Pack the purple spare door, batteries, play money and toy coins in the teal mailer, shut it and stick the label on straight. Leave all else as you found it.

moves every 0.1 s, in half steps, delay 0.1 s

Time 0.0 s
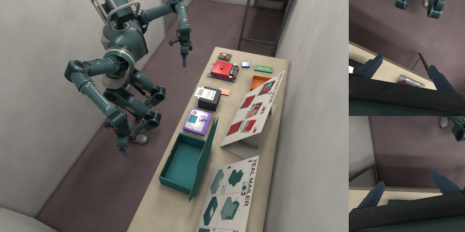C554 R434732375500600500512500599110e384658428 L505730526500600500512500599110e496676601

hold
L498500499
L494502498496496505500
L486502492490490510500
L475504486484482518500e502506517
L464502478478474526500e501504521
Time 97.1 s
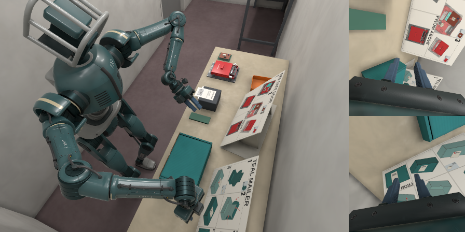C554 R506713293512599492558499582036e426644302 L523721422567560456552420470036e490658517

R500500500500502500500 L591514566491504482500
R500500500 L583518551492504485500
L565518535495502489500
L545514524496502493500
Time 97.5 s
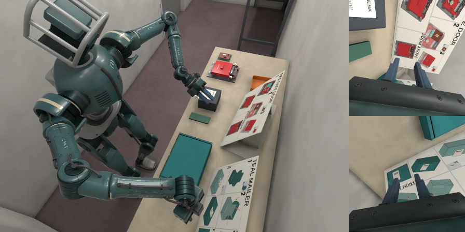C554 R506713293512599492558500581036e426644302 L541725435572549451541413473036e483662525

L523506511
L509502504
hold
hold
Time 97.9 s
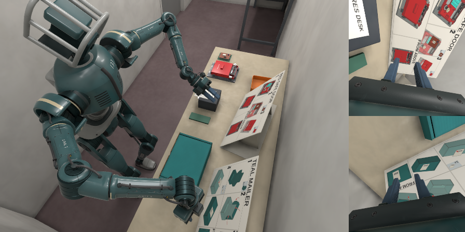C554 R506713293512599492558500581036e426644302 L545726437573547450539412474036e482662526

hold
hold
L500500498
hold
L500500498
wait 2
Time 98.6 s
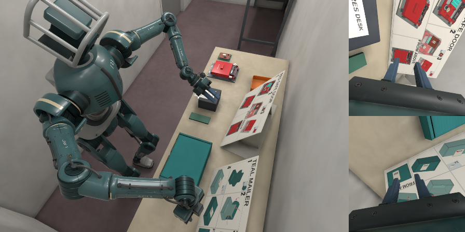C554 R506713293512599492558500581036e426644302 L545726436573547450539412474036e483662525

hold
B496500504
B484499516
B468498533
L495496503500500498500 B454496548
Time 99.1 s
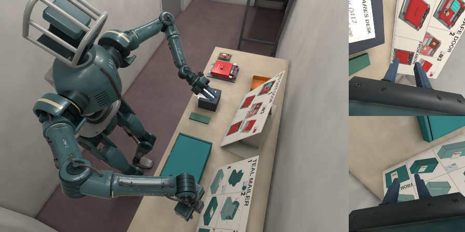C554 R507714297511599493556500583036e426644303 L541727441574548452540412475036e479662527

B447496554
B448496553
B457496544
B472497529
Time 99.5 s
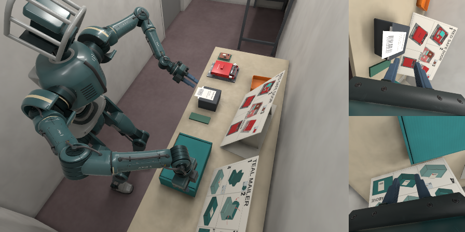C554 R502712324513599494542500591036e423644317 L513726472581547465543411482036e435663547

hold
L506502498
hold
hold
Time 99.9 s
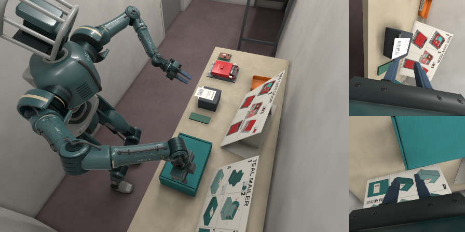C554 R502713326513599494540500592036e422644318 L510726475582547466544412483036e430663549

hold
hold
hold
hold
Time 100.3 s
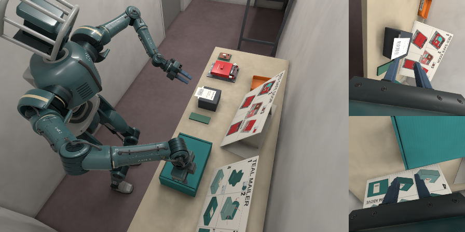C554 R502713326513599495540500592036e422644318 L510726475582547466543412483036e431663549

hold
L504516500498500492494
L510534500495500484500
L514554497491500476500
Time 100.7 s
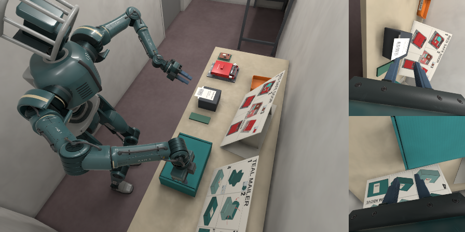C554 R502713326513599495540500592036e422644318 L511728475583544466540410484031e431664549

L516560495489500470500
L518558493489500474500
L522544491491500478500
L528526489495500486500
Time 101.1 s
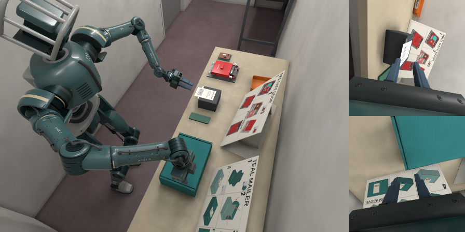C554 R502713326513599495540500592036e422644318 L515739474590525463524403491030e434676544

L532518487498500494500e525516473
L534508487
L530504487
L518502493
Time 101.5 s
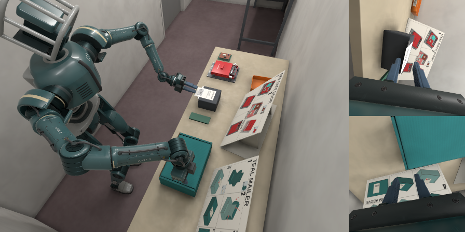C554 R502713326513599495540500592036e422644318 L521743471591521463519402492030e439681538

hold
hold
L498500500500500500470
hold
hold
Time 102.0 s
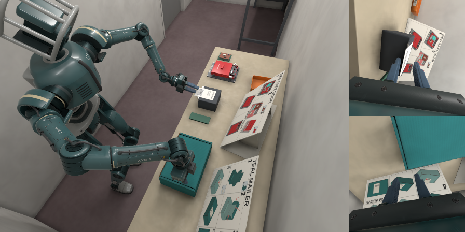C554 R502713326513599495540500592036e422644318 L522743470591521463519402492030e440681537

hold
hold
hold
hold
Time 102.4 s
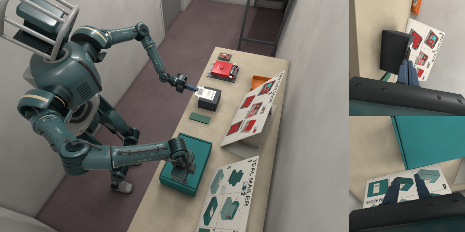C554 R502713326513599495540500592036e422644318 L522743470591521463519402492000e440681537

hold
L498476500
L496448500
L490420494
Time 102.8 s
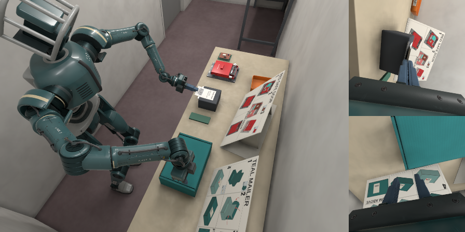C554 R502713326513599495540500592036e422644318 L522741470591521463519402492000e440680538

L485408481e489456522
L480428447e510470500
L475460413500500498500e533498471
L470488391e550518446
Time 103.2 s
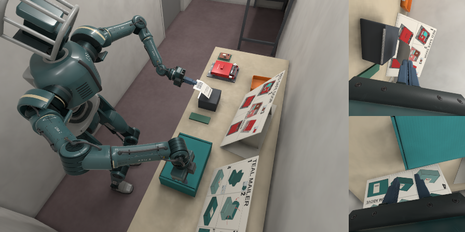C554 R502713326513599495540500592036e422644318 L518724463591521463519402492000e441673539

L472498389498500498500e554522436
L472504389498502498500e551530426
L472504391e547532420
L470504389500500498500e543534414
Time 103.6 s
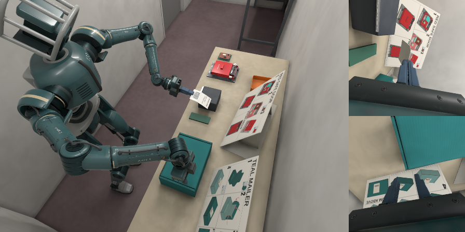C554 R502713326513599495540500592036e422644318 L513723443591519463518402493000e449677529

L470502389500500496500e539532409
L470504391e531534407
L472504391e524532403
L472504391498500498500e518528401
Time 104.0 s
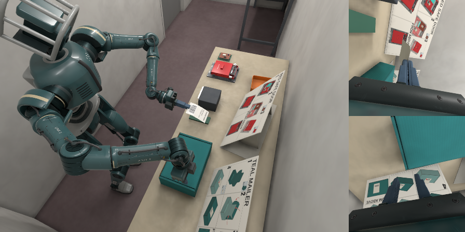C554 R502713326513599494540500592036e422644318 L507724421591517462516402493000e457684510

L470502387
L470504389
L472502391500502498500
L470504391e488520396
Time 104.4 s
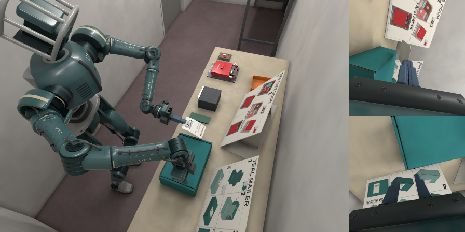C554 R502713326513599495540500592036e422644318 L501725395591516462515401494000e459692484

L470504393e484512395
L472504397498500498500
L475502407
L479500429
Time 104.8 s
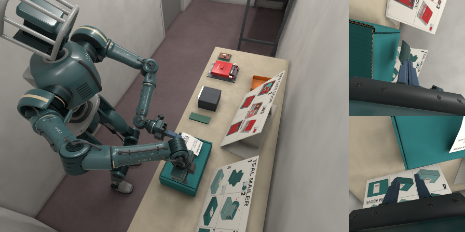C554 R502713326513599495540500592036e422644318 L495726375591515462513401494000e456694467

L486500450
L493502474
hold
L500500500
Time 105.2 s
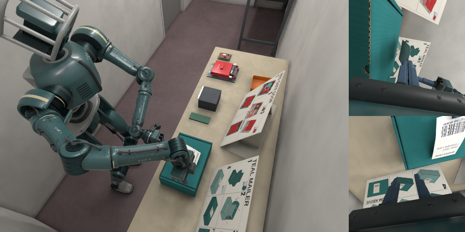C554 R502713326513599495540500592036e422644318 L492726364591514462513401495000e451696456

hold
hold
hold
R505512520500500502500 L500516500502500504500
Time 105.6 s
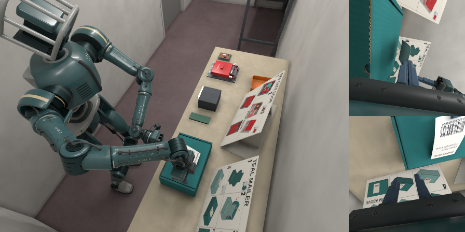C554 R502713326513599495540500592036e422644318 L492726364591514462513401495000e451696457

R510528542502498506500 L500532500504500508500
R516544567504498508500 L500540500504500510500e494506496
R519554581504498510500 L500536500504500510500e498500496
R521560589504498510500 L500530500502500508500e496504498
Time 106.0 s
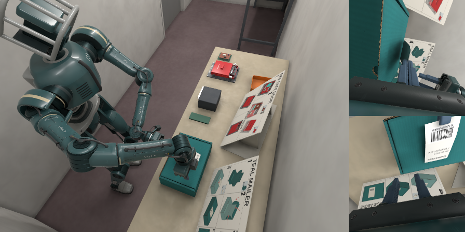C554 R504719336509600497539500592036e429648325 L492732364590520462518402492000e450697456

R521564587502498510500 L500526500502500508500
R519562573
R514560556 L500506500
R509548532502500500500
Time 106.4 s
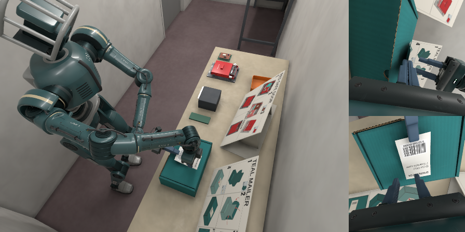C554 R508731351503600498538501592036e436655335 L492736364590524463522403491000e449698456

R507538516
R504532506
R500528502 L500498500500500500516
hold
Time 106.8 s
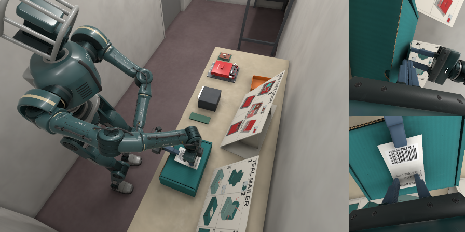C554 R510739356503600499538500592036e439661340 L492736364590524463522403491000e449698456

R500508500 L498500500
hold
hold
hold
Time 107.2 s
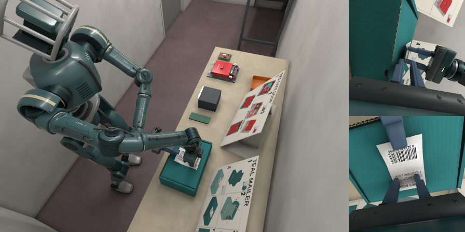C554 R510741356503600499538500592036e439662340 L492736364590524463522403491016e449698456

hold
hold
L502500500
L504500500
hold
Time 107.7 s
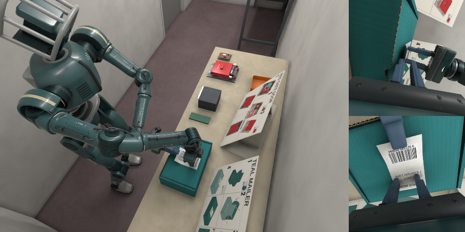C554 R510741356503600499538500592036e439663340 L492736364590524463522403491016e449698456

hold
hold
L482496509502502504500
R498504500e500494500 L465488523504502508534
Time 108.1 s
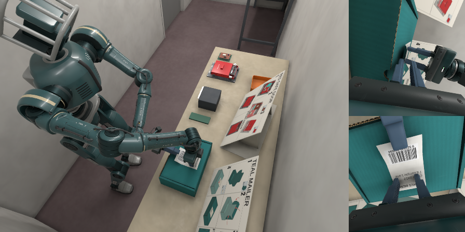C554 R510741356503600499538500592036e439663340 L492736364590524463522403491016e449698456

R494492502e498484494 L474478553507500514500
R488482504e495476486 L497472580509498520500
R474480509 L516468597509498526500
R459492516 L520470601511500528500e538460601
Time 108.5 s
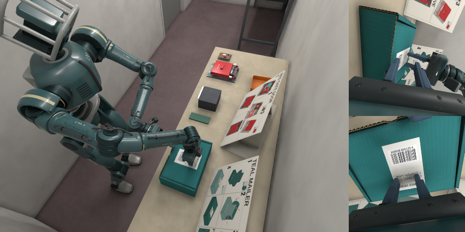C554 R508739356503600499538500592036e438660339 L488731376586536464533407486039e454696466

R461506515 L522468601511500526500e530454599
R472516511 L522468601511500526500e522452599
R486520505 L522468603511500526500e514450600
R496518502 L522468599511500526500
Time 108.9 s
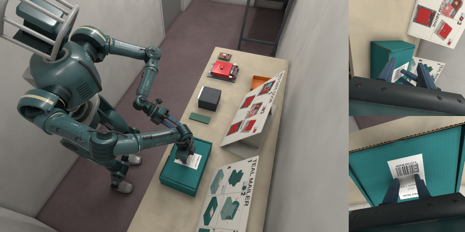C554 R501741359503600499538500592036e435657333 L493724400576556467552417478050e461685492

R500512500 L519472591509498524500
R498504502 L517476581509498522500
R496494502 L514482562507500516500
R488482504 L509486540504500510500
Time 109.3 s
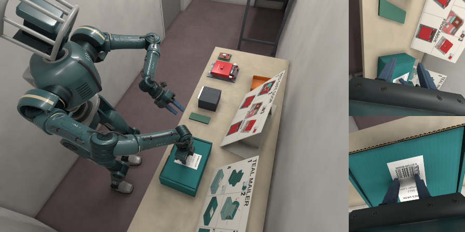C554 R501741359503600499538500592036e435657333 L496720415568568471563427474050e461678505

R472480511 L505492520502500506500
R457488518
R461506515
R474516509 L500502500
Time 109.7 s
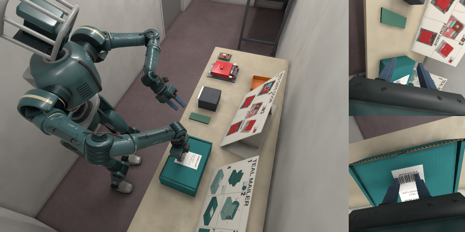C554 R494738362503600499538500592036e433654330 L497718419565571472565429472050e460676510

R488522504e502498504
R494518502e502500504
R500510502
hold
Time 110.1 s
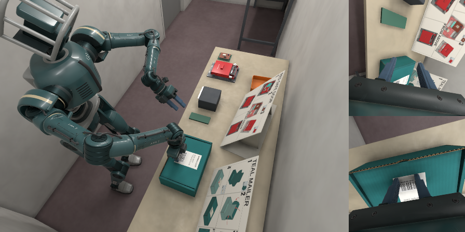C554 R492742363504600499538500592036e433653329 L497718419565571472565429473050e460676510

hold
hold
R498484500
R494460494500500500524
R479442473498500496500
